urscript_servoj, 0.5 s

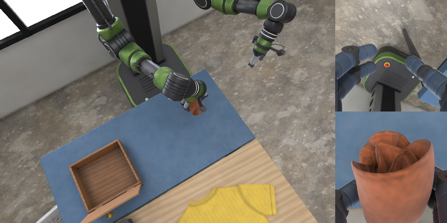R joints -14 22 91 39 -98 116, 575 -27 917, 0 0 -100, -3 -100 0, 15, tips 0 -18 145, 12 14 146, -12 15 147. L joints 19 13 103 42 -107 110, 532 302 913, 0 0 -100, 40 -92 0, 34, tips 0 26 146, 12 -25 146, -12 -25 146. Torso joints 637. Base. Camera 912 -256 1882, -35 12 -93, 47 88 -7
servoj([-0.2448, 0.3818, 1.5847, 0.6734, -1.7065, 2.0251]) # right
rq_move(224) # right
set_thumb([0.000, -0.018, 0.145]) # right
set_index([0.012, 0.014, 0.146]) # right
set_middle([-0.012, 0.015, 0.147]) # right
servoj([0.3308, 0.2258, 1.7998, 0.7282, -1.8614, 1.9277]) # left
rq_move(186) # left
set_thumb([0.000, 0.026, 0.146]) # left
set_index([0.012, -0.025, 0.146]) # left
set_middle([-0.012, -0.025, 0.146]) # left
set_torso([0.637])
set_base([0.000, 0.000, 0.0000])

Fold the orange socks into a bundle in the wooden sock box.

servoj([-0.0844, 0.3436, 1.6759, 0.6337, -1.6771, 2.1557]) # right
rq_move(255) # right
set_thumb([0.000, -0.005, 0.140]) # right
set_index([0.012, 0.005, 0.143]) # right
set_middle([-0.012, 0.005, 0.143]) # right
rq_move(185) # left
set_base([0.000, 0.000, 0.0002])
